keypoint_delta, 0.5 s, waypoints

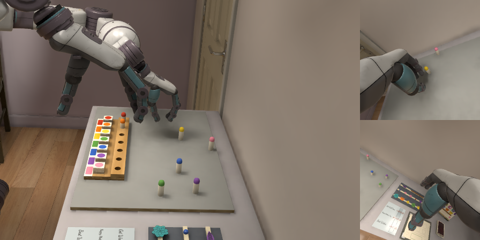R -126 332 705, 0 100 0, 100 0 7, 119, tips 21 -14 152, 30 130 154, 6 130 155. L -10 623 1294, 5 100 -4, -94 4 -33, 24, tips 21 -36 153, 34 -80 154, 9 -80 154. Base. Camera 722, 3 44 90, 100 -8 0

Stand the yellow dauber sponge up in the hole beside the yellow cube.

R500501500500499500500499500t500500500 L575510489493500511484503507t500500500i500500500m500500500
